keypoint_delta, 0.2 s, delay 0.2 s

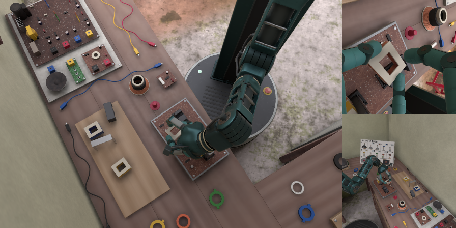R 6 827 227, -50 71 49, 36 -35 87, 40, tips 0 -35 152, 14 8 147, -30 17 153. Base. Camera 933, 0 95 31, 100 0 0

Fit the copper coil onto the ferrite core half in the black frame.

R512511538521495537523505504t500514496i499500500m517489494 B500500500
